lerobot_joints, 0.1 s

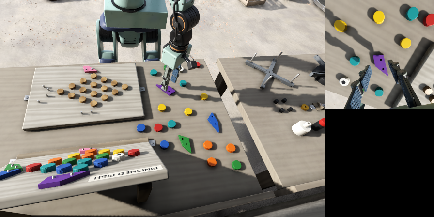R joints -8 30 18 128 -22 25 0, 367 151 56, -1 0 -100, 69 -73 0, 52. Torso joints 350. Base. Camera 868 -23 639, -53 18 -83, 14 98 13
{"j1.pos": -8.1, "j2.pos": 29.9, "j3.pos": 18.0, "j4.pos": 128.3, "j5.pos": -21.6, "j6.pos": 25.0, "j7.pos": 0.3, "grip.pos": 38, "t1.pos": 349.9, "forward.pos": 0.0, "left.pos": 0.0, "turn_left.pos": 0.0}

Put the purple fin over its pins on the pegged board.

{"j1.pos": -7.4, "j2.pos": 29.9, "j3.pos": 18.5, "j4.pos": 128.4, "j5.pos": -21.3, "j6.pos": 24.8, "j7.pos": -0.3, "grip.pos": 38, "t1.pos": 349.9, "forward.pos": -0.1, "left.pos": 0.1, "turn_left.pos": 0.0}
